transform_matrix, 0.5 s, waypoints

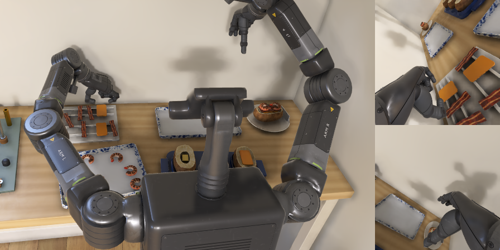R 560 -201 1227, 0 0 -100, 100 0 0, 96, tips 15 -12 123, 21 106 124, 4 106 125, -13 107 122, -28 104 102. L 679 226 910, 22 -1 -97, 0 100 -1, 28, tips 16 -17 107, 16 -76 108, 6 -44 74, -10 -40 66, -21 -39 59. Base. Camera -430 213 1732, 74 -22 -63, -19 -98 11
right matrix: 0.000 1.000 -0.003 0.560 1.000 0.000 0.000 -0.201 0.000 -0.003 -1.000 1.227; gripper: 0.096; thumb: 0.015 -0.012 0.123; index: 0.021 0.106 0.124; middle: 0.004 0.106 0.125; ring: -0.013 0.107 0.122; little: -0.028 0.104 0.102
left matrix: -0.975 0.005 0.223 0.679 0.003 1.000 -0.007 0.226 -0.223 -0.006 -0.975 0.910; gripper: 0.028; thumb: 0.016 -0.017 0.107; index: 0.016 -0.076 0.108; middle: 0.006 -0.044 0.074; ring: -0.010 -0.040 0.066; little: -0.021 -0.039 0.059
base: 0.000 0.000 0.000

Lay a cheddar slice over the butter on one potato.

right matrix: 0.000 1.000 -0.002 0.560 1.000 0.000 0.000 -0.202 0.000 -0.002 -1.000 1.227
left matrix: -0.974 -0.014 0.225 0.678 -0.012 1.000 0.008 0.225 -0.225 0.005 -0.974 0.873
